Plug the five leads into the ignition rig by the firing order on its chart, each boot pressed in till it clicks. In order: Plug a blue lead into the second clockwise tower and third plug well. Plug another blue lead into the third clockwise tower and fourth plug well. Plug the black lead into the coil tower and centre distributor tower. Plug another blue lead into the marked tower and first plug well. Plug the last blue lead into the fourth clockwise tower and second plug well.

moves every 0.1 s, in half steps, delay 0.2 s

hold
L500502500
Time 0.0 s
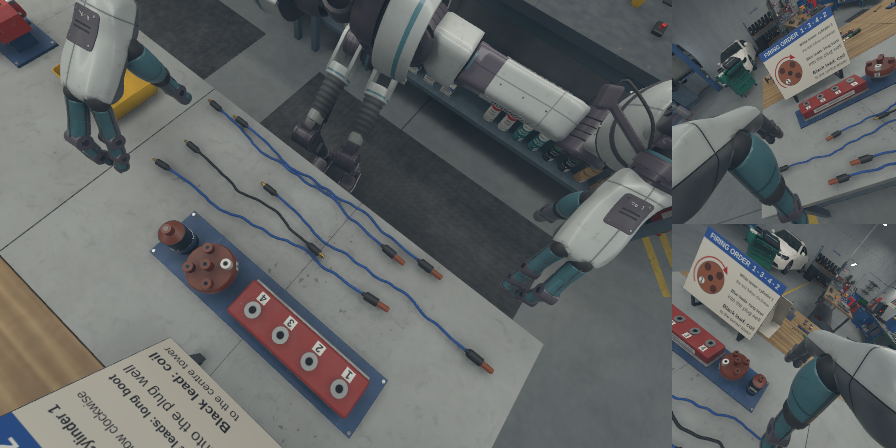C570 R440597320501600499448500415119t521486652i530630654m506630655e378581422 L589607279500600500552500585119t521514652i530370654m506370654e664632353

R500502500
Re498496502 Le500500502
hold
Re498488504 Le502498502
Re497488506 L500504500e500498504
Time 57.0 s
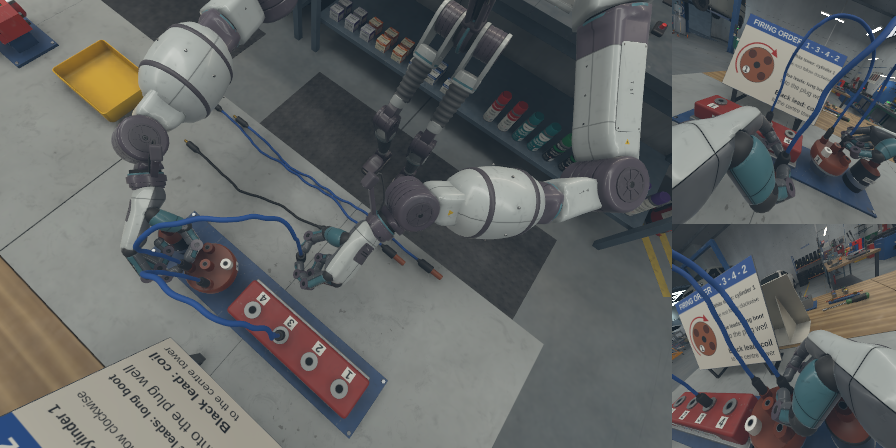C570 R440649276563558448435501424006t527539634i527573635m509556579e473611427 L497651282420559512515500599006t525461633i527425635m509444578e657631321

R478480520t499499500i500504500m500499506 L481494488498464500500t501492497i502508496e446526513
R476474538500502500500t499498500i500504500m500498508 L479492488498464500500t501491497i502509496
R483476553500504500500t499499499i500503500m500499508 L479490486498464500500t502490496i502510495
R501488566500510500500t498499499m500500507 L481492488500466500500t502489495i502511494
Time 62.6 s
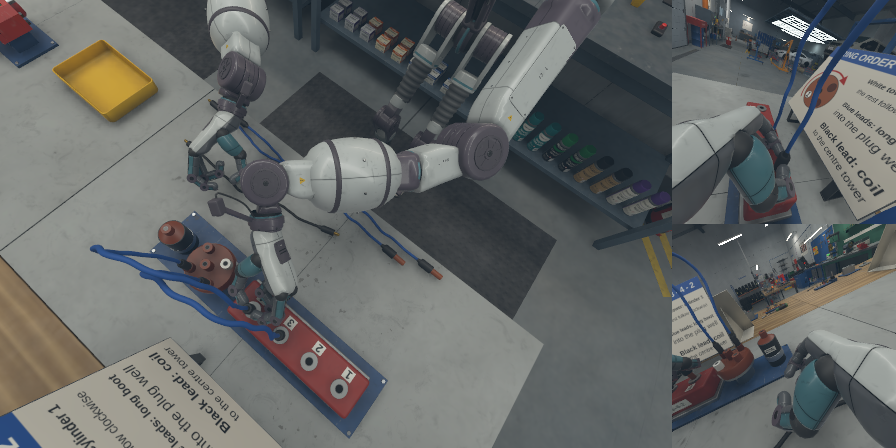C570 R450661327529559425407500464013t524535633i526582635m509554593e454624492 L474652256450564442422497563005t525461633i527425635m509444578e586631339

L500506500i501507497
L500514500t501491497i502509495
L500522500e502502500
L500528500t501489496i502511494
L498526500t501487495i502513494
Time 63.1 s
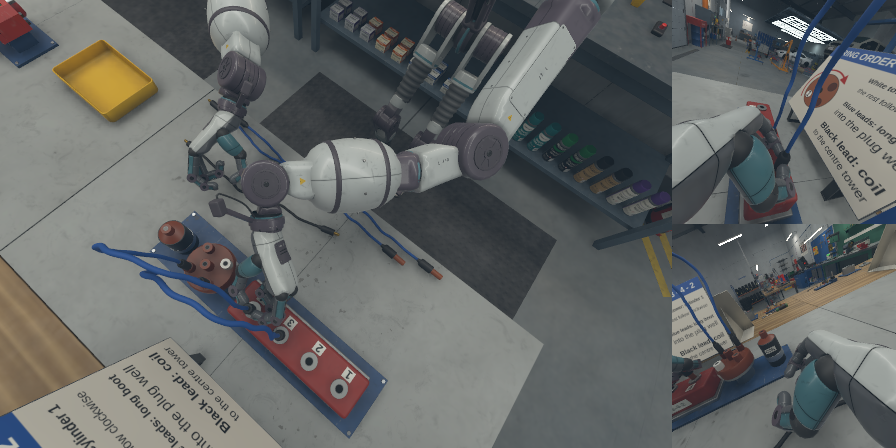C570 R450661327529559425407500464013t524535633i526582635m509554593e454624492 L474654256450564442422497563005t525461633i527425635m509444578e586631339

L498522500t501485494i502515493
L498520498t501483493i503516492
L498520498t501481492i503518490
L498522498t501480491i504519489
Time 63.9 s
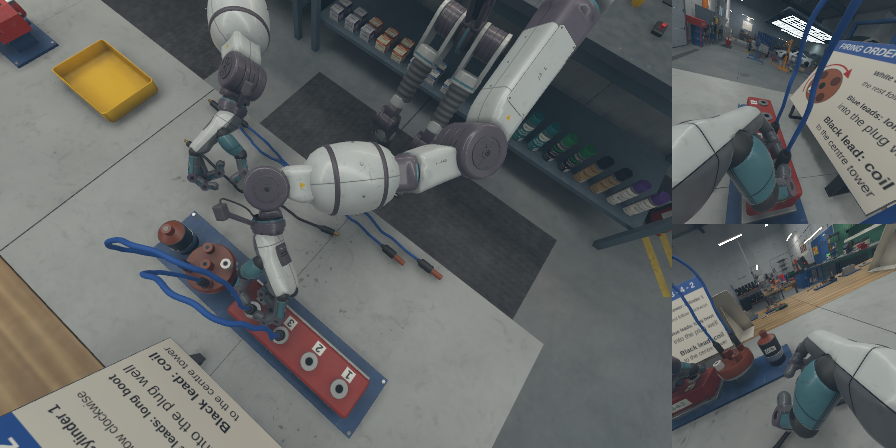C570 R450661327529559425407500464013t524535633i526582635m509554593e454624492 L474658256451564442422498563005t526460633i527425635m509444578e586633340

L498516496
L496518496
L496520496
hold
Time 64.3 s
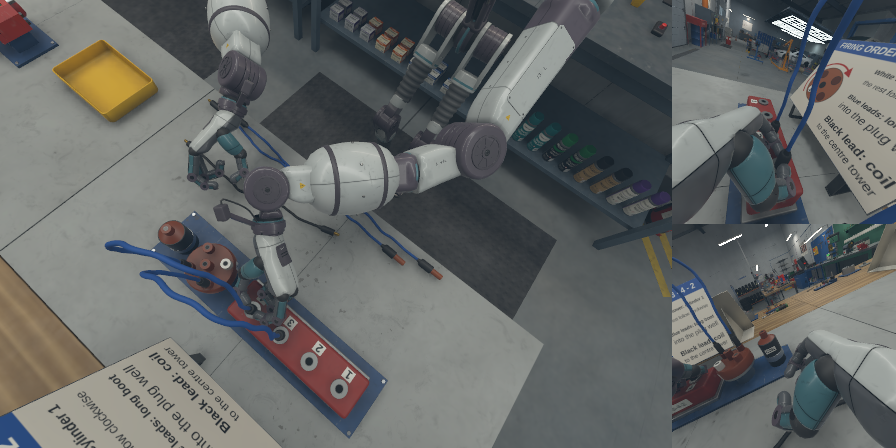C570 R450661327529559425407500464013t524535633i526582635m509554593e454624492 L474659256450564441422498563005t526460633i527425635m509444578e586633341

hold
R496504498500500504500 L498516496
R494502501501502508500 L498512496t500485494i502515493
R491502507503502514500 L496508496t500495498i501505498
R487498513504502521500 L498504496t500501500i501500500
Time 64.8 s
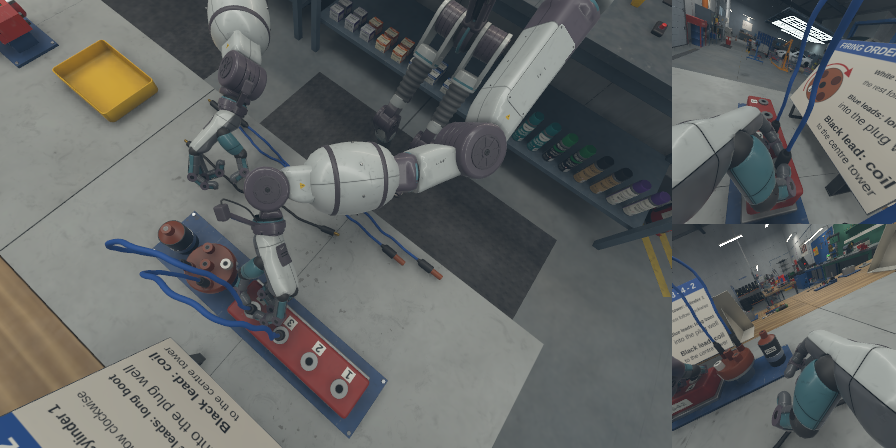C570 R450661327528559425407498464013t524535633i526582635m509554593e454624492 L474659256450564442422498563005t526460633i527425635m509444578e586633340

R486500515504502524500e499496512 L498502496i500499500
R488498515503502526500 Lt500501500i500499500
R488500515503502526500 L500500500t500501500i499499500
R488502517505502527500 L504496504t501503500i500497500
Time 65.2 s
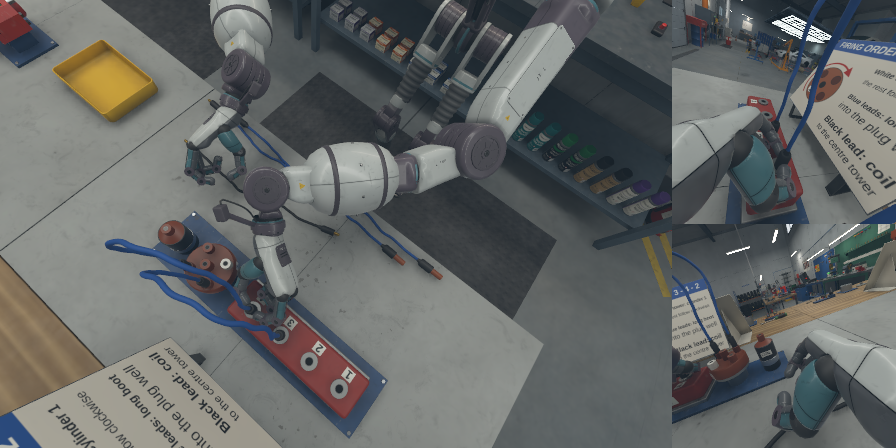C570 R447661330519564426407487466013t524535633i526582635m509554593e454624494 L474659256451564442422498563007t526462633i527424635m509444578e586633340

R488500519505502527500 L513484513t500506502i499493500m500501504
R488500519503502526500 L522472524500502498500t499501500i499497500m500501507
R488502517504502524500 L527470531498506496500t498501500i499497500m500502509e540508478
R488500517504502524500 L527474533499512492500t499499499m500500508
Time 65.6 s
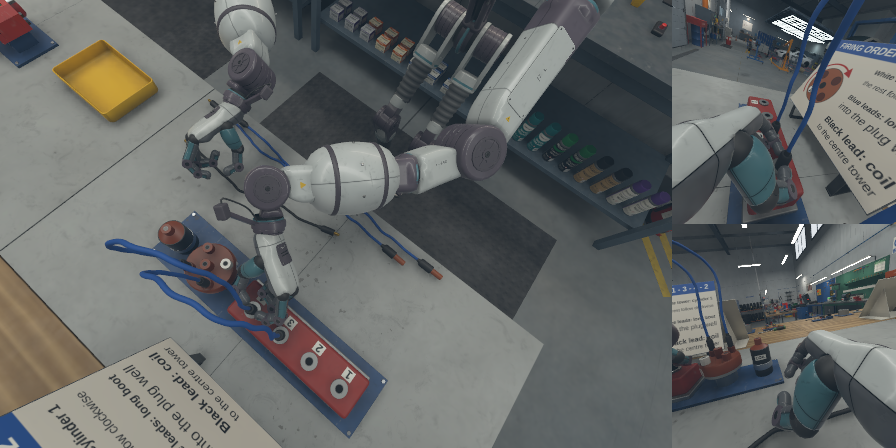C570 R444661333504569428411470466013t524535633i526582635m509554593e454624496 L475657257450564442422498563012t526465633i527421635m509445579e588633340

R488500517503502526500e499498508 L525484527497520486500t499500500m500500507
R488502517503502526500 L520494520496526481500
R488502515505502527500 L518500516496530479500m500500503
R488504517505502527500 L516500516496532479500
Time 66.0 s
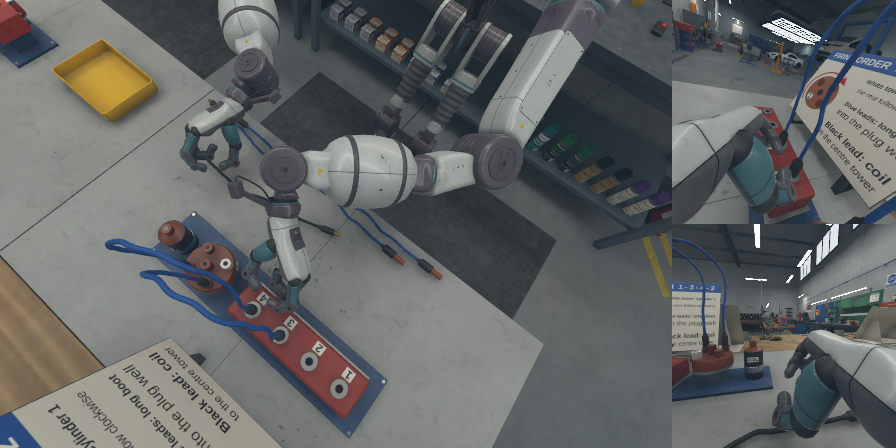C570 R440661338488570430419453466013t524535633i526582635m509554593e454625499 L481651264449567446430505571013t524466633i526418635m509446591e600636334

R488502517503502526500 L518502518496534479500
R488502517504502524500 L518502518494532479500e559490474
R488502517506502525500 L516500516494532479500
R488502517508502523500 L516498516496532479500
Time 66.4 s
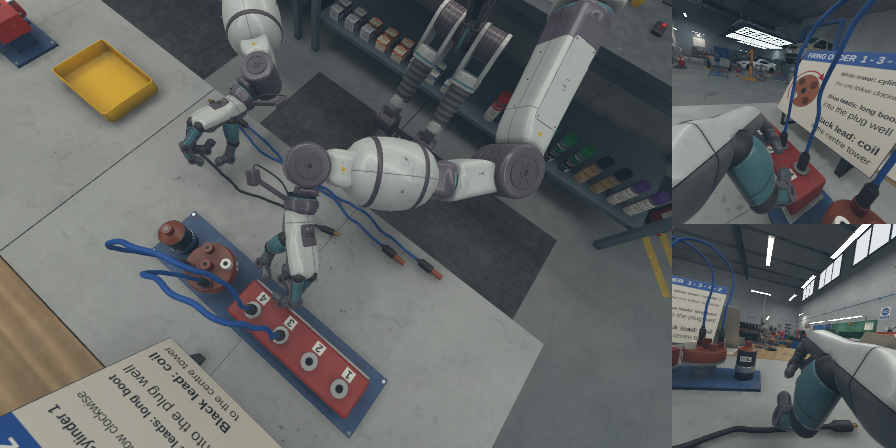C570 R437661342474569433429439466013t524535633i526582635m509554593e455626501 L485651268448573455450517585013t524465633i526418635m509446593e612635329

R488504515512502517500 L516502516496532478500
R487500513517502510500e490474499 L516500516496532479500
R487498511524502504500 L516498516496534479500
R489500511526502503500 L516498516496534479500
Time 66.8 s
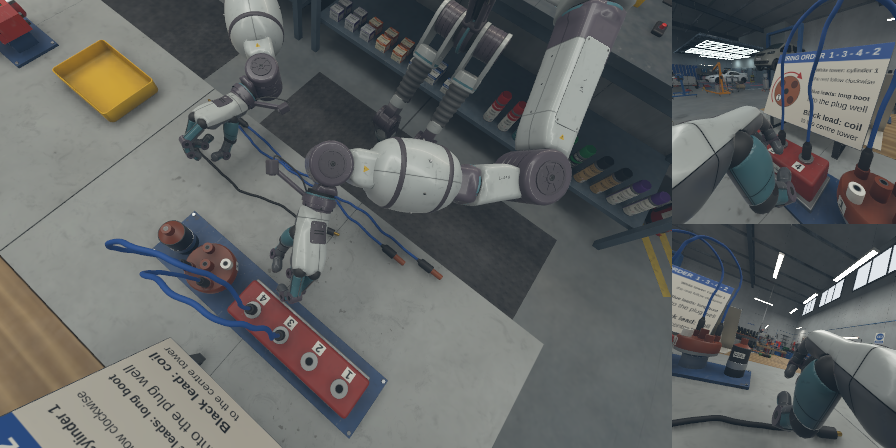C570 R434661345463569438438432462013t524535633i526582635m509554593e454624502 L488651272451579463474527593013t524465633i526418635m509446593e622632324

R489502511528500503500 L516498516496532479500e544474478
R487500511528500501500 L516500516496532479500e542470478
R487500511528502501500 L516500516496532479500
R489500511526502501500 L516498516496532479500
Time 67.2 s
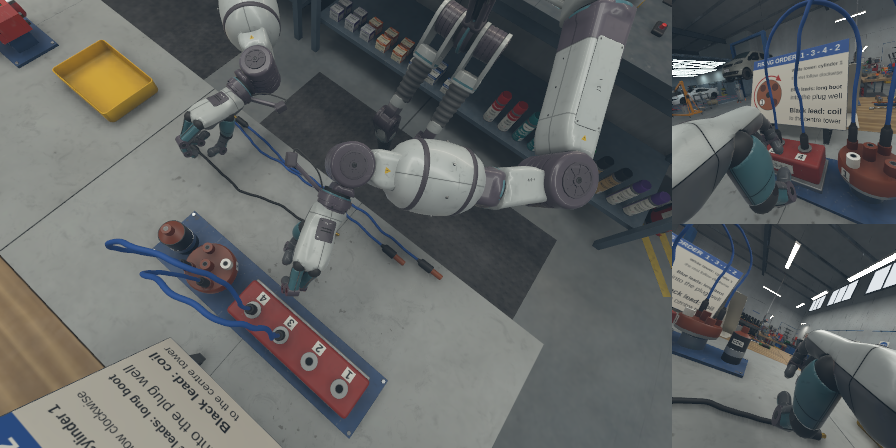C570 R432662348460577450439437452013t524535633i526582635m509554593e452619501 L491651275455584470498532595013t524465633i526418635m509446593e629629321

R489500509526502501500 L516500516496532479500
R487500509528502503500 L514498518496532479500
R489502509528502503500 L514498516496532479500
R489500509528502501500e492472477 L514500518496530479500e525464487
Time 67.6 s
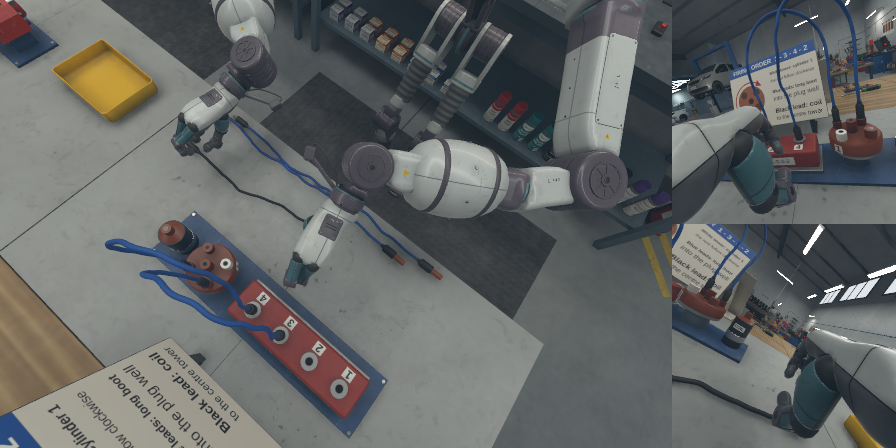C570 R429662351459585466439447441013t524535633i526582635m509554593e450613498 L495651279462590476525534591013t524465633i526418635m509446593e637623318

R489500509528502501500e492470475 L514504516496526476500
R487500509526502503500 L511506515495520473500
R487504509526502501500 L509514515493510469500
R487502509528502501500 L507518515493502465500
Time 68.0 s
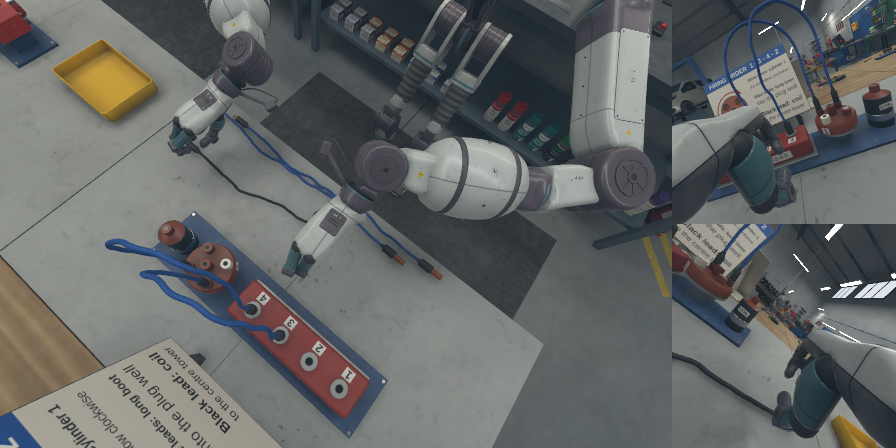C570 R427662353458589484439459432013t524535633i526582635m509554593e449608494 L498652283472594480549532581013t524465633i526418635m509446593e642616315

R487502509528502503500 L505520515492498463500
R487502509528502503500 L505522515490498461500e444476500
R489504509526502501500 L507524515490498461500e443476502
R489500509526502501500 L507522515490498461500e441480504
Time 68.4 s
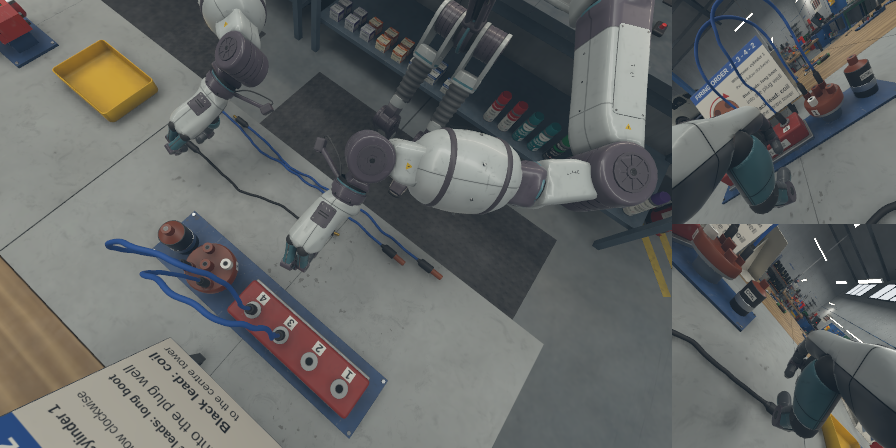C570 R424663357456590505438474426013t524535633i526582635m509554593e448603487 L501656286498597474559522577013t524465633i526418635m509446593e632611314

R489504509528502503500 L507524515490498463500e441484506
R487504509528502503500 L505524515490498463500
R489502507526502503500 L505522513490498463500
R489502509524502500500 L505524515492498465500
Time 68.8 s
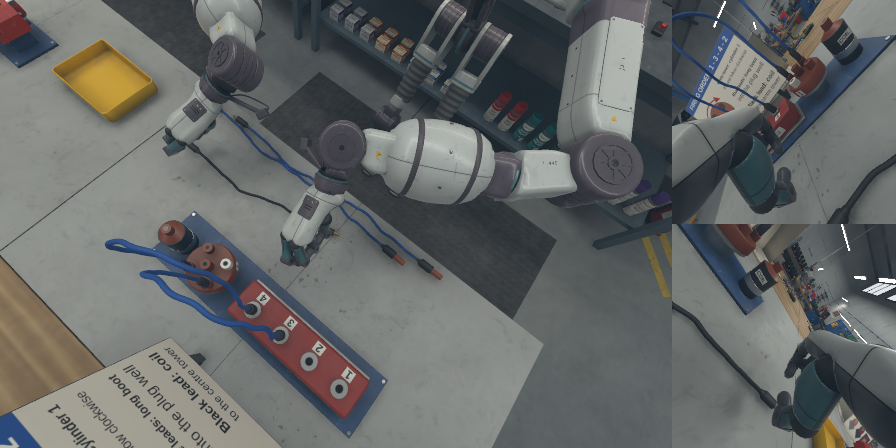C570 R421664359455587520438486423013t524535633i526582635m509554593e448601482 L504661289521593469563512577013t524465633i526418635m509446593e624608315

R491502507518502502500 L503516512493498473500
R496500504512502501500 L501508506494498483500
R500502502 L502504504
hold
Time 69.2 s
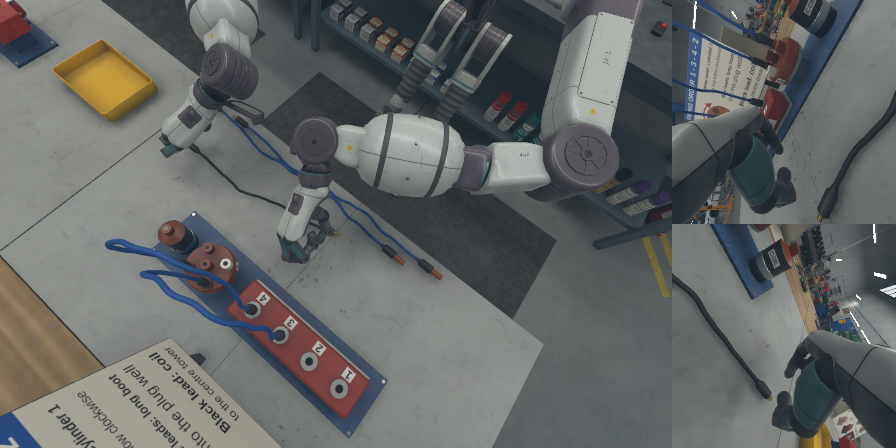C570 R419664361455581536437499423013t524535633i526582635m509554593e449599475 L505665292544582463564501577013t524465633i526418635m509446593e612607318

hold
R500500500
hold
hold
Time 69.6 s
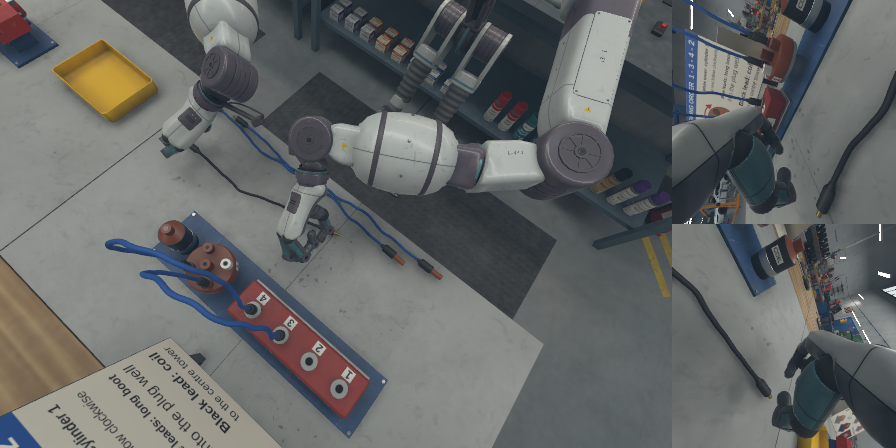C570 R419664362455581537436500423013t524535633i526582635m509554593e449599475 L506665292545581462564500577013t524465633i526418635m509446593e611607318

L503500506500496500500
L509500515500490500500
L517500528500482500500
L522500538500476500500e485506507
L526500545500472500500e481508508
